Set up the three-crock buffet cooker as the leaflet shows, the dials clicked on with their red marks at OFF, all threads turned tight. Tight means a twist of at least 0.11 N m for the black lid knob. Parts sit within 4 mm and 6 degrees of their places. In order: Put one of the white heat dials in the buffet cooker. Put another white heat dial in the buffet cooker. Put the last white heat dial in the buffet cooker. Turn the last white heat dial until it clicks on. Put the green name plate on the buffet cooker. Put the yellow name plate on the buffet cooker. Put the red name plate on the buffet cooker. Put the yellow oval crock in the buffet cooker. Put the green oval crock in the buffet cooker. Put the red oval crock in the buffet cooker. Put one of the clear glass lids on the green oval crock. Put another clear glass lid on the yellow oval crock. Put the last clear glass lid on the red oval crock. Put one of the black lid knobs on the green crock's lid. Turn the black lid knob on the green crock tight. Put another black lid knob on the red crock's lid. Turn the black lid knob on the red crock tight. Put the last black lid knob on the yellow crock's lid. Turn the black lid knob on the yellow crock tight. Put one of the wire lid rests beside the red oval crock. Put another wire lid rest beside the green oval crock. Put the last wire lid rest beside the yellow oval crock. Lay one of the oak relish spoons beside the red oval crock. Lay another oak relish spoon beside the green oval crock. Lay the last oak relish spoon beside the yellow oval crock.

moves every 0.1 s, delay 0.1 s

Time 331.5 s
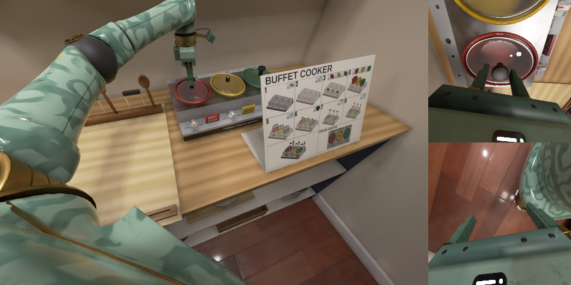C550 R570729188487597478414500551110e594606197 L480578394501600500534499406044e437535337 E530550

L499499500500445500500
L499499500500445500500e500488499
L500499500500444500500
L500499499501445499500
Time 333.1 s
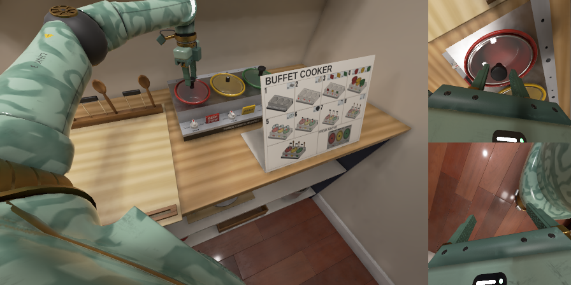C550 R570729188487597478414500551110e593606198 L480579394501600500532500595044e437525336 E530550

L500500500500500500460
L500500500500500500460
L500500500501500500490
L500500500500500500490
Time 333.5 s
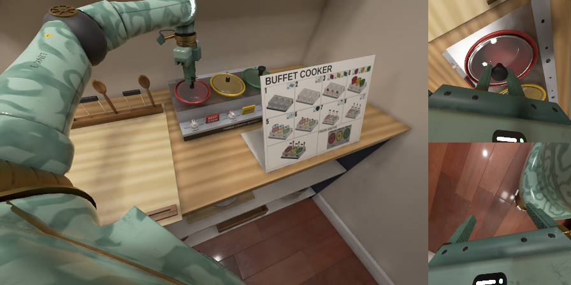C550 R570729188487597478414500551110e593606198 L480579394501600500532500595032e436525336 E530550

L500500500500504500490
L500501500500524500500
L500501500500544500500e500503501
L500502499500554500500
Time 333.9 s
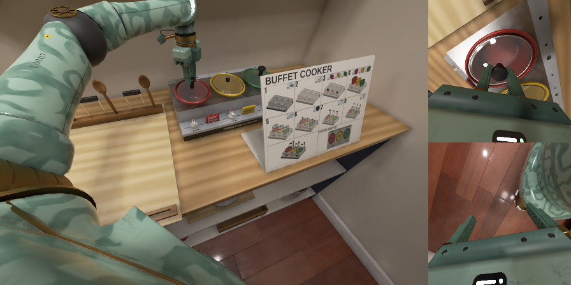C550 R570729188487597478414500551110e594606198 L480578394501600500553500585032e437526336 E530550

L500503499500555500500
L500504499500556500500
L500504499500555500500
L499505499500556500500
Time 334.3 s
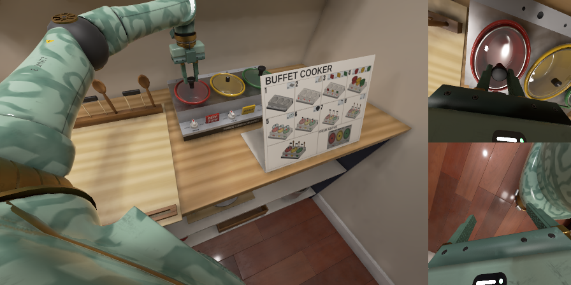C550 R570729188487597478414500551110e594606197 L481578394501600500598499518032e436529337 E530550

L499506499500556501500
L499506499500556501500
L499506499499556501500
L498506499499556501500
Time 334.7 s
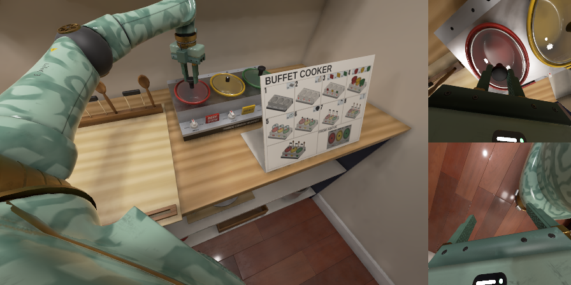C550 R570729188487597478414500551110e594606198 L481578394502600500580499440032e436533337 E530550

L498506499500556501500
L498506499500556501500
L498506500500555501500
L498506500500555501500
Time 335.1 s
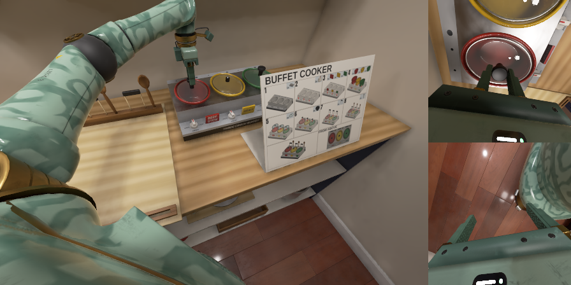C550 R570729188487597478414500551110e594606198 L481578394502600500509500400032e437537337 E530550

L498506500500556501500e500507500
L498506500500556501500
L498506500500556501500
L498506501501556501500
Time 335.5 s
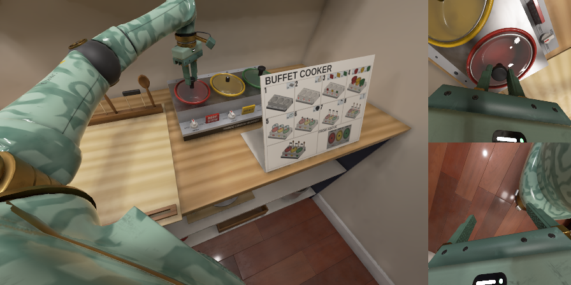C550 R570729189487597478414500551110e594606198 L481578394502600499432501427032e438539338 E530550

L498506501501555500500
L499506501500555500500
L499506501500556500500
L499506501500555500500
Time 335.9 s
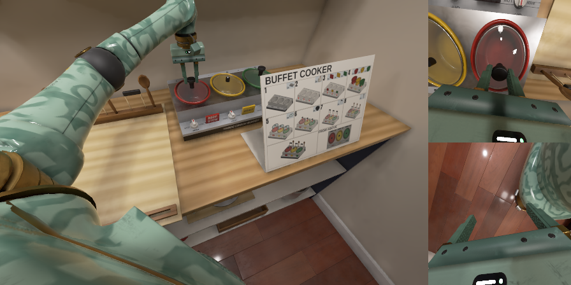C550 R570729189487597478414500551110e594606198 L481578394501600500400501501032e439543338 E530550

L500506501500555500500
L500506501500556500500
L500506501500556500500
L500506500500556500500
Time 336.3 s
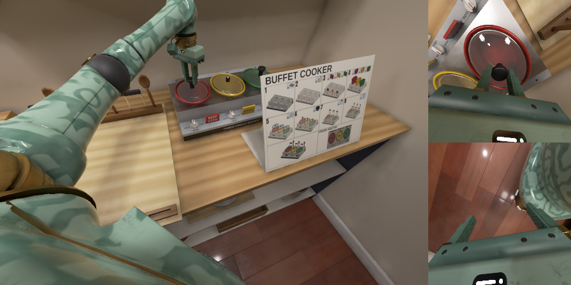C550 R570729189487597478414500551110e594606198 L480578394501600500433501574032e441546338 E530550

L501506500500551500500
L501506500500533500500
L501506500500512500500
hold
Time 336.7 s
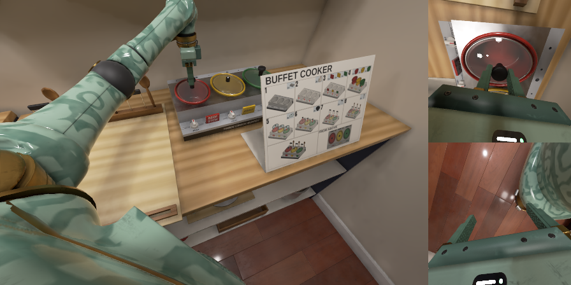C550 R570729188487597478414500551110e594606198 L480578394501600500487500599032e442548337 E530550

hold
L501506499500500500512
hold
hold
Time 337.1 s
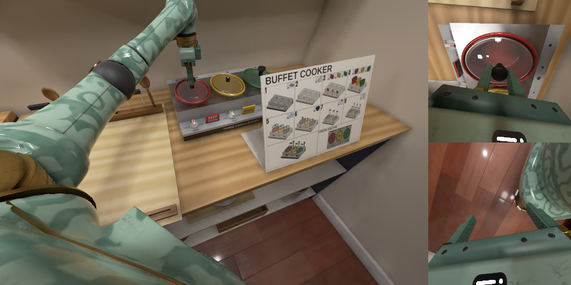C550 R570729188487597478414500551110e594606197 L480579394501600500488500599044e442549337 E530550

L499499500500499500500
L499498500500496500500
L500499500500477500500
L500499500500456500500
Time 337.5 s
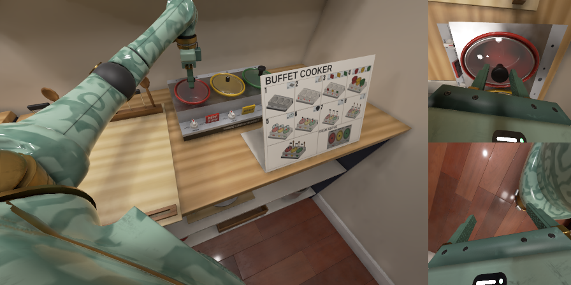C550 R570729188487597478414500551110e594606197 L480580394501600500482500598044e441548337 E530550

L500498500500445500500
L500498499500444500500
L500498499500445500500
L499498500501445500500
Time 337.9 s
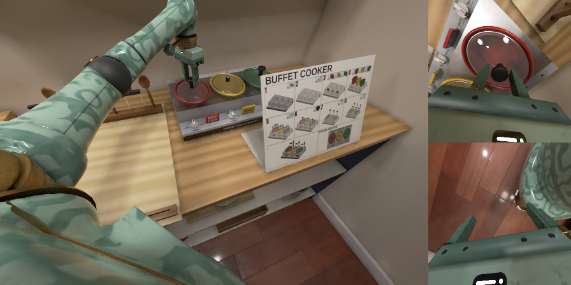C550 R570729188487597478414500551110e594606197 L481579394501600500417501556044e439545337 E530550

L499498500501444500500
L500498499500444500500
L500498500500444500500
L499499500500445500500
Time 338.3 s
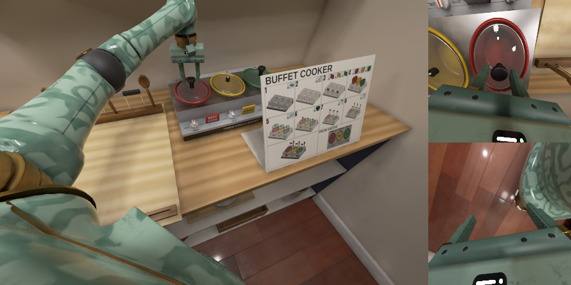C550 R570729188487597478414500551110e594606197 L480579394501600500403501476044e438541337 E530550

L499500500500444499500
L500500500500444500500
L500499499500444500500
L500499499500445500500
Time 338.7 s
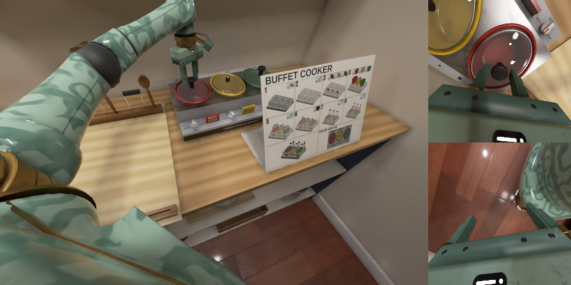C550 R570729188487597478414500551110e594606197 L480579394501600500454500411044e437538337 E530550

L499499500500446500500
L500499500500445500500
L500499500500444500500e499489499
L500499500500444500500
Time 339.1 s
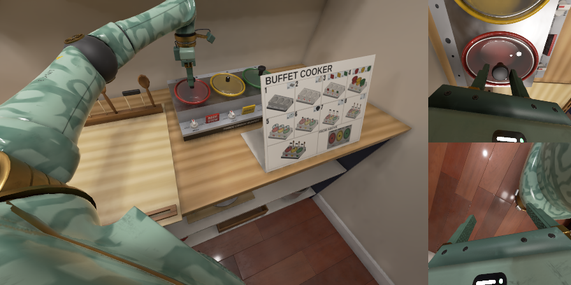C550 R570729188487597478414500551110e594606197 L481579394501600500533499406044e437534337 E530550

L499499499500444500500
L500500499501444500500
L500500500501445499500
L500499500500445499500
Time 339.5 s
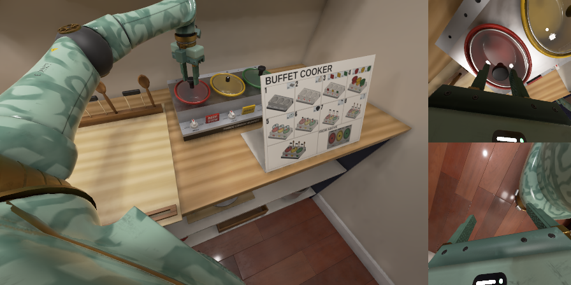C550 R570729188487597478414500551110e594606197 L480579394501600500592500461044e436531337 E530550

L499499500500445499500
L500499499500445500500
L500499499500444500500e502488499
L500499500500444500500
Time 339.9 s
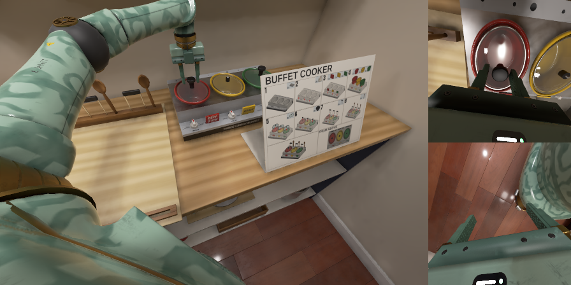C550 R570729188487597478414500551110e594606197 L480579394501600500591499542044e436527336 E530550

L499499500500445499500
L500500500500448499500
L500499500500468500500
L500499499500488500500
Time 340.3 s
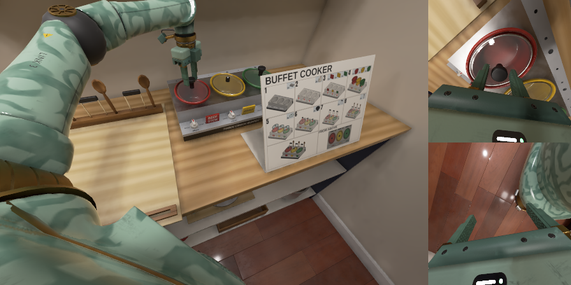C550 R570729188487597478414500551110e594606197 L480579394501600500536500593044e437524336 E530550

hold
hold
L500499500501501500460
L500499500500501500460
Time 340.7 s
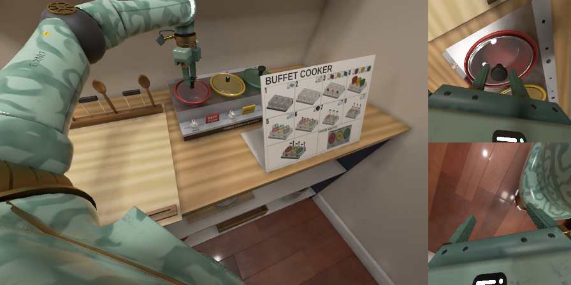C550 R570729188487597478414500551110e594606197 L480579394501600500531500595044e436524336 E530550

L500499499500500500460
L500500499500500500490
L500500500500504500490
L500500500500523500490
